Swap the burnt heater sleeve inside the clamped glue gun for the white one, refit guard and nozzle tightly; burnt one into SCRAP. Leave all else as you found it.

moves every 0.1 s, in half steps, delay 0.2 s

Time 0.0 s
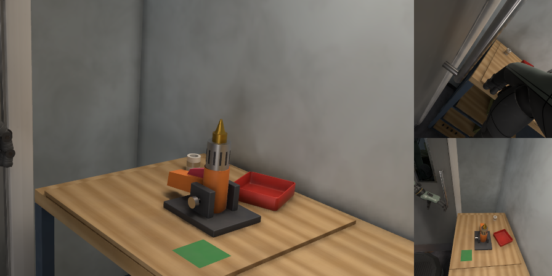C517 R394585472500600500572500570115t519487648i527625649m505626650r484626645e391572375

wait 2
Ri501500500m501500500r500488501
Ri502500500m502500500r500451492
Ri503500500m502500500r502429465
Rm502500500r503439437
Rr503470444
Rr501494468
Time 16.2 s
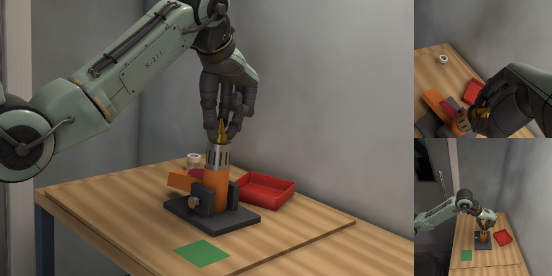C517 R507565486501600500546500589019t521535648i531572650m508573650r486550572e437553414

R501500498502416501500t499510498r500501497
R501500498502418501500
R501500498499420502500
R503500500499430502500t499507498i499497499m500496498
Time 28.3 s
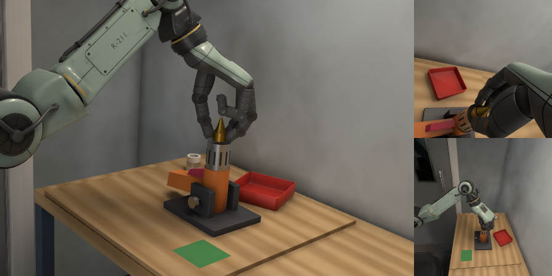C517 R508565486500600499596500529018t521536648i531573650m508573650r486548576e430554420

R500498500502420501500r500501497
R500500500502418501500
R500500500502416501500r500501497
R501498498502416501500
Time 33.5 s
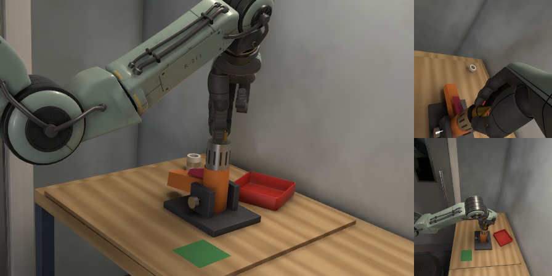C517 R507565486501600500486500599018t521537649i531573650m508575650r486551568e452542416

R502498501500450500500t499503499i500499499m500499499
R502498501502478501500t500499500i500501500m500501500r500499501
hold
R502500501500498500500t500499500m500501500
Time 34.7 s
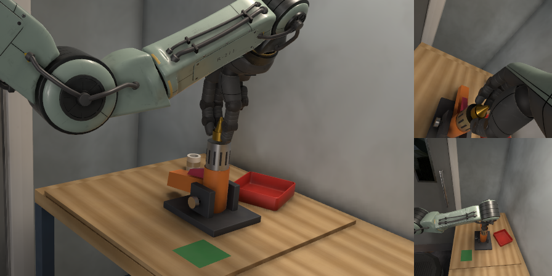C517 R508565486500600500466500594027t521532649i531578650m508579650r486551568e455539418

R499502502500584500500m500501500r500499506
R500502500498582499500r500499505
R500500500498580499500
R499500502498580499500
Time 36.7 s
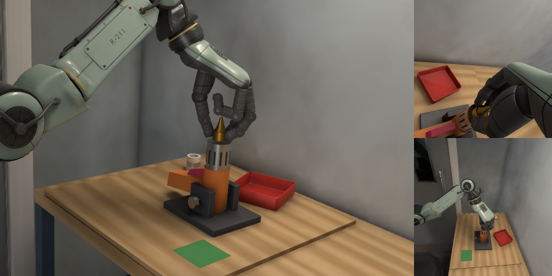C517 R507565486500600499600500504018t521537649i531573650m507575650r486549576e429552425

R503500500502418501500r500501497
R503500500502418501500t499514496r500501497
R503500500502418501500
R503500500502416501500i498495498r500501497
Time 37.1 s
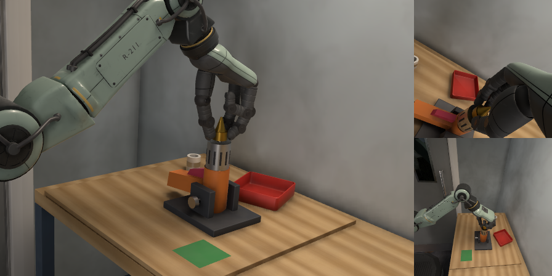C517 R507565486500600499573500568017t520537649i531572650m508574650r486549572e435554415

R503500500502416501500
R503500500502416501500
R504500501502414501500r500501498
R504500501500414503500
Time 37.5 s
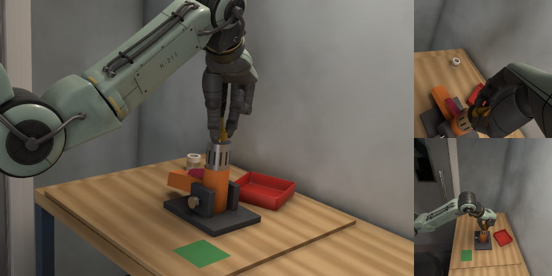C517 R507565486501600499527500596018t520537649i531572650m507574650r486550569e442550414

R504500501500416503500
R503498502502426501500t498509498i499495499m500496499
R502498501500452500500t499503500i500498500m500499500
R502498501499480502500t500499500i500500499m500501500r500500501
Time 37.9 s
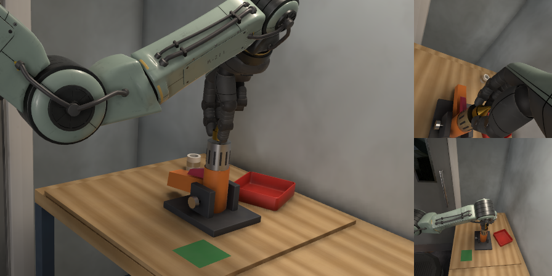C517 R507565486500600500457500590018t521537649i531573650m507574650r486551567e457535419

R502500501499494502500i500500499
R502500501t500499500i500501500m500501500
Rm500501500
Rt499497500i499503500m500504500
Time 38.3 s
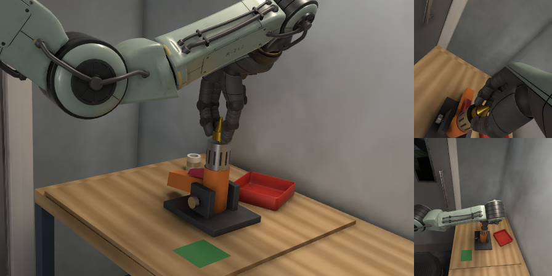C517 R508565486500600500444500583021t521535649i531575650m507575650r486551568e459532421

Rm500503500
hold
R500500500500508500500
R500500500500536500500i500501500r500498504
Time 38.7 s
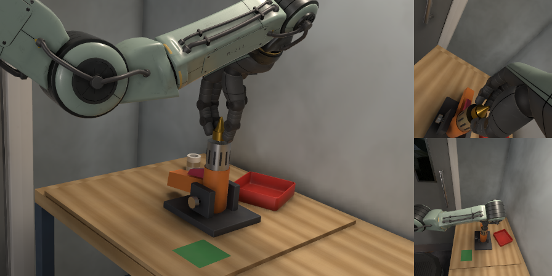C517 R508565486500600500444500583027t520532649i530578650m507579650r486551568e459532421

R498500499500564500500t500501500r500499506
R498500499500578500500r500499506
R497500500501584498500m501500500r500499506
R497500500501584498500r500498505
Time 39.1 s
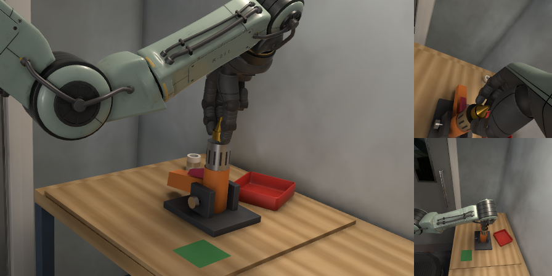C517 R508565486500600500482500598027t520533649i530578650m507579650r486550574e452542416

R499500502500582500500r500499504
R500502500498582499500
R500502500498582499500r500500501
R499500502498582499500r500500501
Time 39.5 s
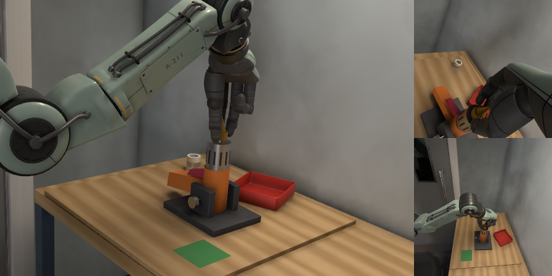C517 R508565486500600500544500590026t520533649i530579650m508579650r486548579e439552414

R499500502498582499500
R499502502498580499500
R499502502498582499500
R500500503498584499500
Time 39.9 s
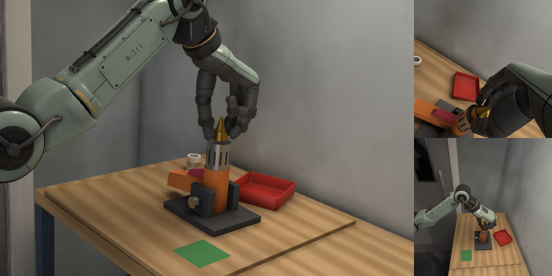C517 R507565486500600501588500547027t520533649i530579650m508579650r486548580e431555418

R499500502497584500500t499503499m500499500
R499500502497584500500t499502499i500496500m500495500
R502500501497586500500
R502500501497566500500i500496500m500495500
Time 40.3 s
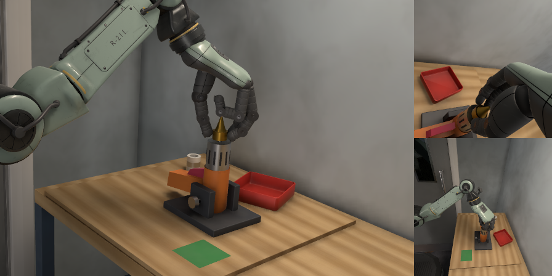C517 R507565486500600501600500492025t520534649i530578650m508578650r486548580e430552425

R499498502496530499500t501500500i500496500m500501500
R497500500497488500500t501500500i500496500
R498500499499444502500i501500500m500498499
R500500497499420502500t501505499i500498499m500495499r500500499
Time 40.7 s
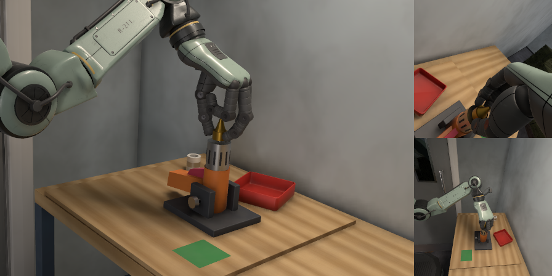C517 R508565486500600500592500460022t519533649i531574650m508576650r486548580e431546433

R500500497500414500500t501510498i499497499m499492498r500500496
R500500500502414501500t501513497i499494498m499493497
R499500502502416501500t500512497r500500496
R500500500502418501500i499494498m500493497r500500497
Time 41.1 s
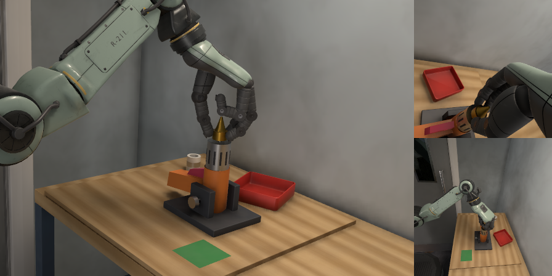C517 R508565486500600499597500522019t521535648i531573650m508574650r486549576e430553422

R500500500502420501500r500500497
R500500500502420501500t500512497r500501497
R500500500502418501500r500501497
R500500500502418501500
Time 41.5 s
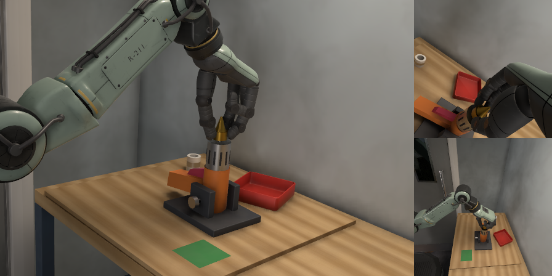C517 R508565486500600499572500569018t520536648i531573649m508573650r486549573e433554416

R500500500502418501500r500501497
R501500498502416501500
R503500500502416501500
R502500501499418502500t499512497r500501498
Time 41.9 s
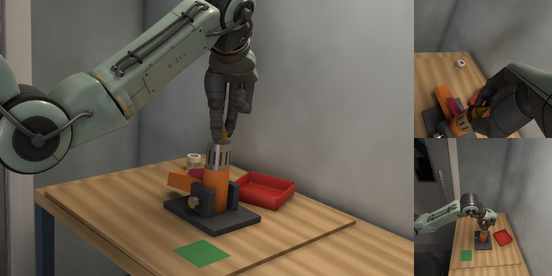C517 R508565486501600500509500600018t520536648i531573649m508573650r486550569e446547414

R500500500499420502500
R500500500500428500500t499508498i499496499m500495498r500501499
R500498500500454500500t500502500i500499500m500499500r500500501
R502500501499482502500t500499500i500501500m500501500r500499501
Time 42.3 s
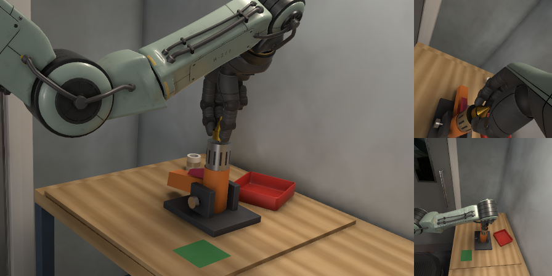C517 R508565486501600500451500587019t520536648i531573650m508573650r486551568e457535419

R500500500499496502500r500499501
Rt500499500i500501500m500501500
Ri500501500m500501500
Rt500498500i500502500m500502500
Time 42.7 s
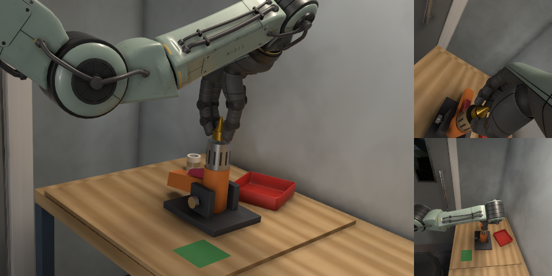C517 R508565486500600500444500583022t521534649i531575650m508575650r486550569e459532421

R500500500500508500500
R500500500500536500500
R500500500500564500500t499500500i500502500m500502500r500499505
R498500499500578500500t499501500r500499506
R498500499500584500500r500499507
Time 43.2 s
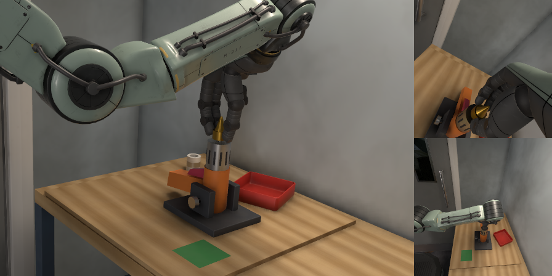C517 R508565486500600500460500592026t521532649i531577650m508577650r486550569e455539417

R500500500498584499500i500501500r500499505
R499500502498582499500r500499504
R499502502501582498500r500500503
R500502500501582498500r500500502
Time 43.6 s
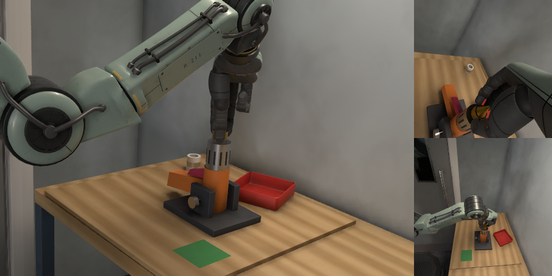C517 R508565486500600500515500599027t520533649i531578650m508579650r486549576e445548414

R498500499498582499500
R499500502497582500500
R499502502498580499500
R499500502498582499500
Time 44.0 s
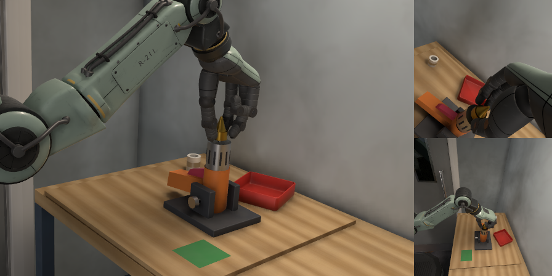C517 R508565486499600501576500566027t520533649i531579650m508579650r486548579e433554416

R499500502497584500500
R500500503496584499500t500501500i500499500m500498500
R500500503496584499500t500505500i500496500m500495500
R499500502497586500500t500502500i500495500m500494500
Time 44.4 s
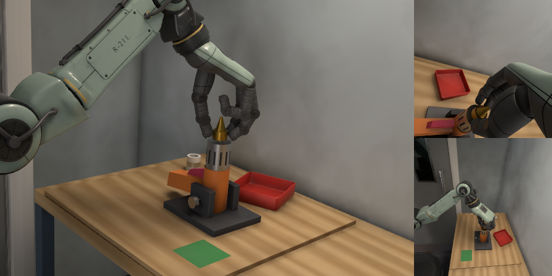C517 R508565486499600501600500508027t520533649i531579650m508579650r486548579e430552425

R500500500497566500500t499500500i500495500m500494500
R500500500497532500500t500499500i500495500m500499499
R499500502497488500500i500495500
R497500500499444502500t501502500i499500500m500498499
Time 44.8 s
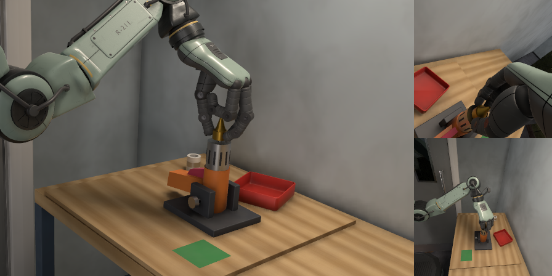C517 R508565486500600501590500456021t519533649i531574650m508574651r486548579e432545434

R498500499500418500500t501507499i499498499m500494499
R498500499500414500500t501512497i499496498m500492498r500500497
R498500499500414500500t500514496i499493497m500492497
R500500500502416501500i499493498r500500496
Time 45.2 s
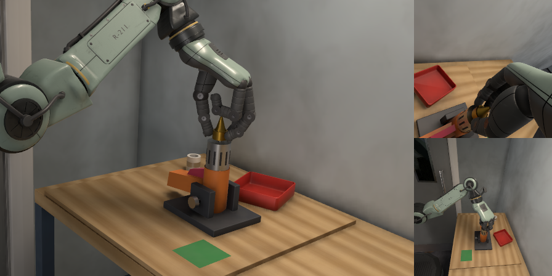C517 R508565486500600500599500490021t520534649i531573650m508574650r486548579e430550427

R500500500502418501500r500500497
R501500498502418501500t499512497r500500497
R501500498502418501500i499494498r500500497
R501500498502418501500r500501497
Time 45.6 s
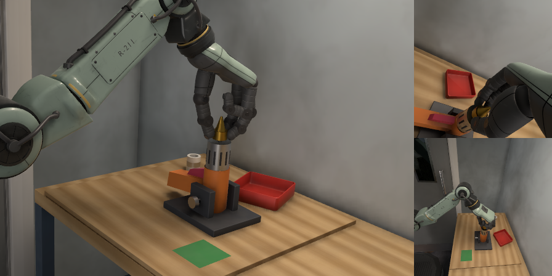C517 R508565486500600499586500551018t521535649i531572650m508573650r486548575e432554418

R501500498502416501500
R501500498502414501500i499495498r500501497
R501500498500416503500
R503500500500416503500t498513496r500501497
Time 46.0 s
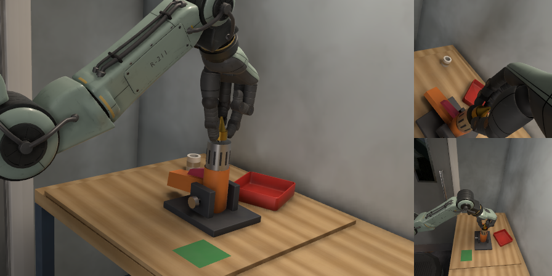C517 R507565486501600500532500595018t521535649i531572650m508573650r486549571e443550414

R503500500500416503500
R503498500502418501500
R503498500500428500500t499509498i499496499m500495498r500501499
R503498500499454502500t500503500i500499500m500498500r500500501
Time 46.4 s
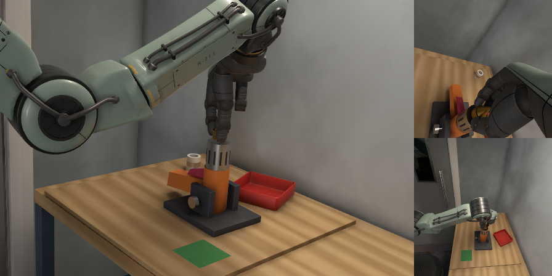C517 R507565486500600500470500595018t521535648i531572650m508573650r486550568e455538418

R503498500499480502500t500499500i500501500m500501500
Rr500499501
Rt499499500
Rt499499500i500500499m500501500
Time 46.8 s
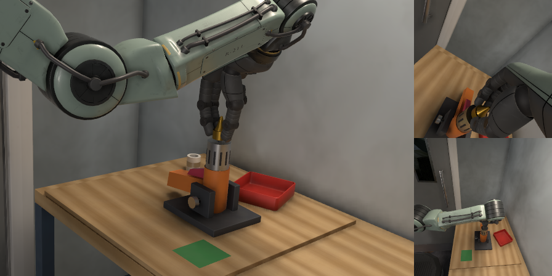C517 R508565486500600500444500583020t522534649i531574650m508574651r486551569e459532421

Rt499497500i500502500m500502500
R500500500500508500500
R500500500500536500500t500499500
R498500499500564500500t500501500
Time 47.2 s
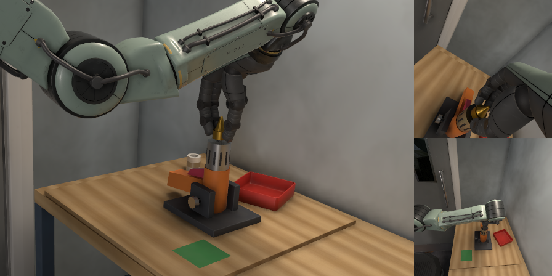C517 R508564486500600500446500584026t521531649i531576650m508577650r486550569e459533420

R498500499500578500500t500502500i500502500m500502500r500499503
R498500499500582500500
R499500502500584500500
R499502502501584498500r500500504
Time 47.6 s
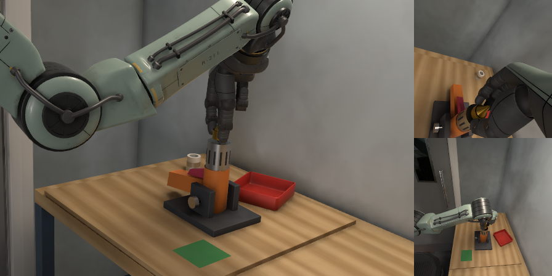C517 R508564486500600500490500600026t521532649i531577650m508578650r486549570e452542416

R500502500500582497500t499500500m500500499r500499505
R497500500498582499500
R499500502498582499500r500500504
R499500502498580499500r500500503
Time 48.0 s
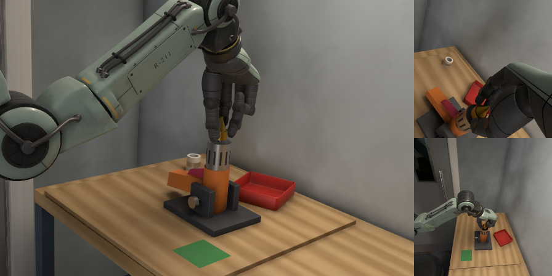C517 R508565486500600500552500586027t520533649i531578650m508579650r486548575e439552414

R499502502498580499500t500501500
R499502502498582499500
R499502502497584500500
R499500502497584500500t500502500i499499500r500500501
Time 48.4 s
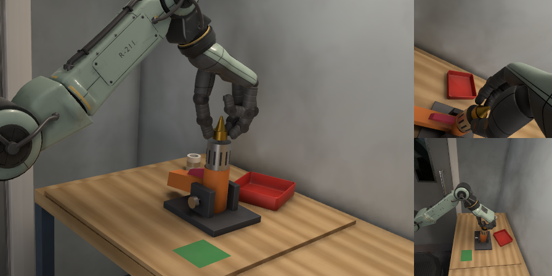C517 R508565486500600501595500532026t520533649i531578650m508579650r486548579e430554420

R500500503497584500500t499505500i499495500m500496500
R502500501497586500500t500502500
R500500500497568500500t500500499i500495500m500496500
R500500500497532500500t500500499i500495500m499500500
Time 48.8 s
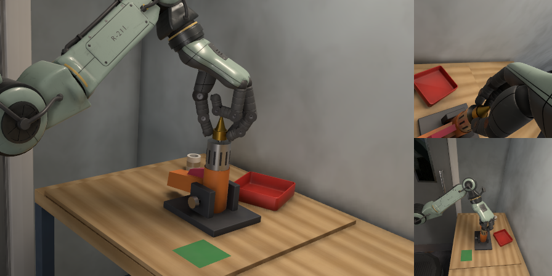C517 R507565486500600501597500476023t519534649i530576650m508577650r486548580e430550428

R500500500497486500500t500506499i500499500m500498500
R498500499497444500500t501511498i500498499m500496499r500501497
R498500499500420500500t501515497i499497498m500494498r500500496
R500500497500414500500i499495498
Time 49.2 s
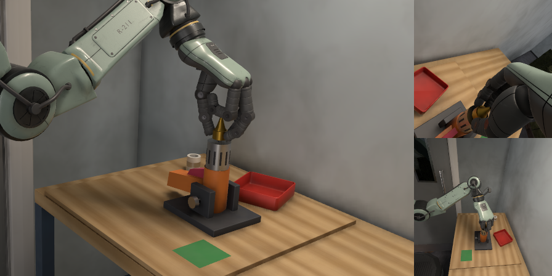C517 R508565486500600500594500466020t520535649i531573650m508576650r486548580e431546433

R501500498500414500500m499494497r500500497
R502500497502416501500t499512497i499494498r500500497
R502500497502416501500r500500497
R504500498502418501500r500501497
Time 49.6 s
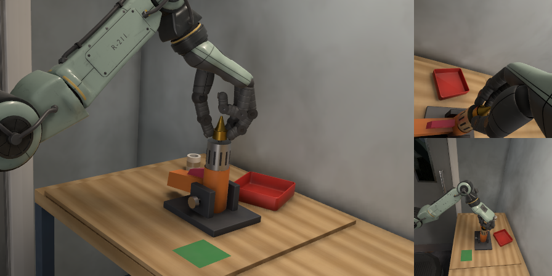C517 R507565486500600499593500536018t521537649i530573650m508575650r486549575e430554420

R504500498502418501500t498512497r500501497
R504500498502416501500
R504500498502416501500r500501497
R504498498502416501500
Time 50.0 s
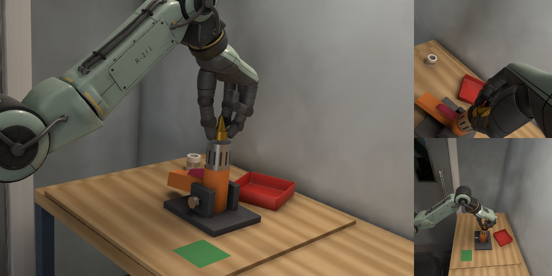C517 R507565486500600499561501580018t521537649i530573650m508575649r486550571e435554415

R506500499502414501500
R504500501502414501500i499495499r500501498
R504498501502416501500
R504500501502416501500
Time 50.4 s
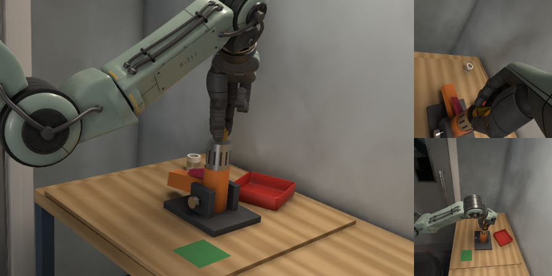C517 R507565486500600499493501600018t520537649i530573650m508575649r486551569e449545415

R504500501502426501500t498508498i500497499m500496499
R503498502502456501500t500502500i500499500m500499500r500500501
R503498502500482500500t500499500i500500499m500501500
Rt500499500i500501500
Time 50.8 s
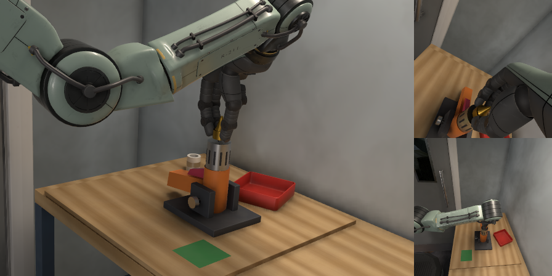C517 R507564486500600500447500585019t520537649i531573650m508576650r486551567e457535419

Rt499499500
Rt499499500i500501500m500501500
Rt499498500i499502500m500503500
Rt499497500i499502500m500502500
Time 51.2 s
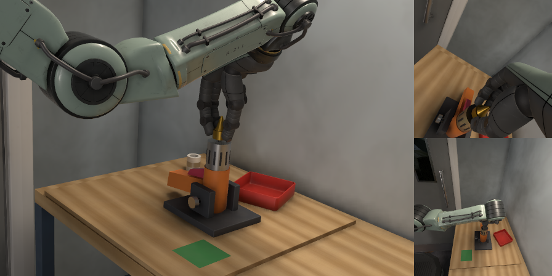C517 R508564486500600500444500583023t521534649i531575650m508577650r486551568e459532421

Rt500498500i499502500
R500500500500510500500m500499500
R500500500500540500500t500501500i500501500r500498504
R498502499500566500500i501501500m501500500r500498507
R498500499500578500500r500498507
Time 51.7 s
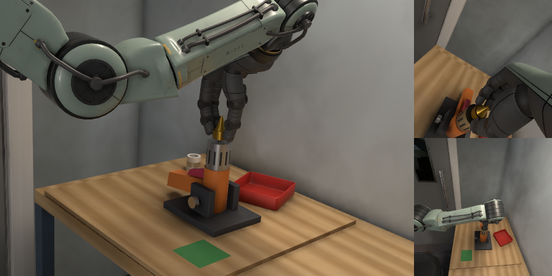C517 R508564486500600500450500587027t520532649i530577650m508578650r486551568e457536419

R497500500500582500500m500501500
R499500502500584500500r500499503
R499502502500584500500t499500499r500500503
R500500500500582500500
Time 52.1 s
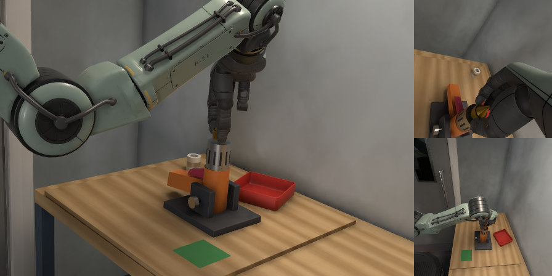C517 R508564486500600500500500600026t520533649i531578650m508579650r486549576e448545415

R500500500498582499500r500500502
R499500502498582499500
R499502502498580499500r500500501
R499502502498580499500
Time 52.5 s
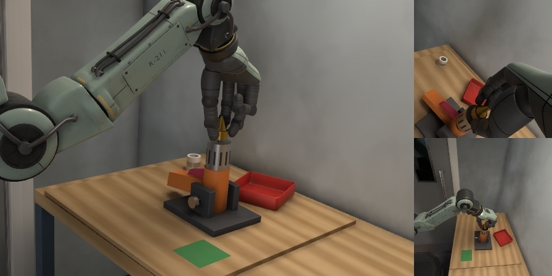C517 R508564486499600500559500580027t519533648i531578650m508579650r486549579e437553414

R499502502497582498500
R500500500497584498500
R499500502497586500500i500498500m500499500
R500500503497586500500t500504500i500495500m500495500
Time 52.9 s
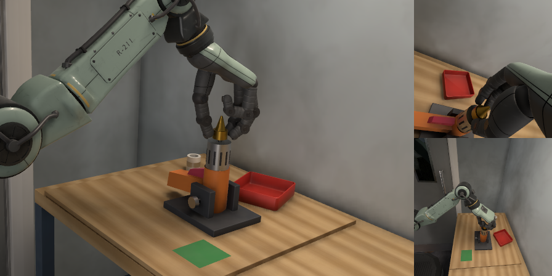C517 R508564486500600501597500523027t519533648i531578650m508579650r486549579e430553422

R500500503497584500500i500495500
R500500500497562500500t500501500i500494500m500495500
R500500500497528500500t500499500i500497500m501500500
R500500500497482500500t501506499i499497499m500497499r500500499
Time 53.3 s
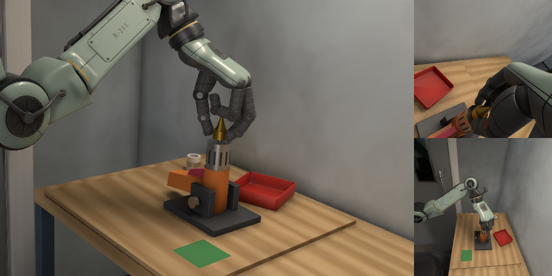C517 R508564486500600501594500467022t519534649i531575650m508576650r486549579e431547431

R498500499499440502500t502514497i499496498m500495498r500500496
R498500499500418500500t502519495i499493497m499493497
R500500497500414500500t500517495r500500496
R501500498500414500500i499492497m500493497r500500497
